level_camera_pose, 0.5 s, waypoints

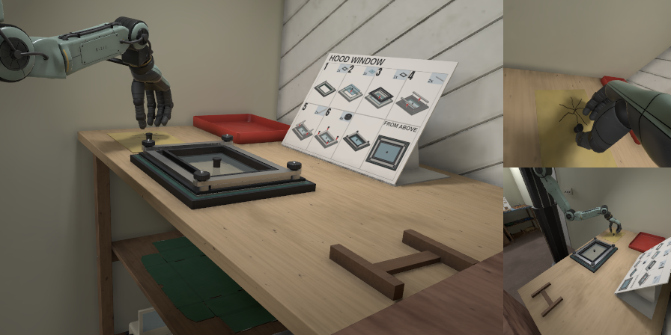R -276 225 1278, 0 100 -1, 26 0 97, 38, tips 19 27 149, 27 85 150, 5 85 150, -16 85 146. Base. Camera 283, 1 26 97, 100 -5 0
R431556570500600499526500597038t500500500i500500500m500500500r500500500 B500500500

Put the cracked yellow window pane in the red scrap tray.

R431565569500600500525499597039r500501500
